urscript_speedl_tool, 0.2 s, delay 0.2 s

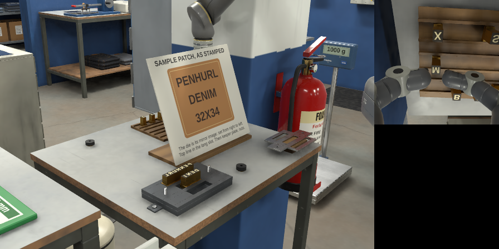R 51 399 1254, 0 100 0, -71 0 -70, 12, tips 0 -19 158, 30 124 157, 0 17 160, -30 124 157. Base. Camera 446, 0 35 94, 100 -1 0

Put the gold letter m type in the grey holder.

speedl(in_tool([-0.001, -0.001, 0.024, 0.00, 0.00, 0.00]), a=5)
rq_move(233)
set_thumb([0.000, 0.000, 0.000])
set_index([0.000, 0.000, 0.000])
set_middle([0.000, 0.000, 0.000])
set_ring([0.000, 0.000, 0.000])
set_base([0.000, 0.000, 0.00])
